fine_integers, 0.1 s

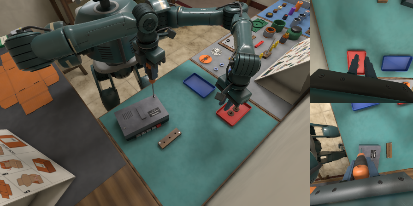R 326 63 213, 0 1 -100, 95 32 0, 31. L 512 285 111, 0 0 -100, -100 -9 0, 18. Base. Camera 756 -77 676, -53 18 -83, 39 92 -5
32554,6279,21307,-18315,-25439,-99,3148,51176,28472,11099,23187,-21177,-33,1790,0,0,0

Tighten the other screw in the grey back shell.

32377,6314,21107,-24122,-19903,-68,55,51195,28478,11064,23183,-21178,-36,1790,-16,2,0
